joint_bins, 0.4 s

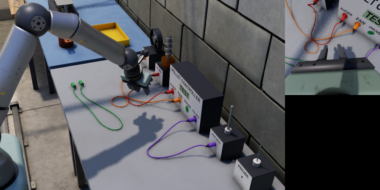R joints -26 32 -15 100 44 29 -60, 635 201 111, 39 31 -87, 63 -77 0, 32. Torso joints 472. Base. Camera 184 -965 925, 30 77 -56, 93 -36 1

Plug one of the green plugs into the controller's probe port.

117 124 152 133 129 136 89 75 128 128 128 128
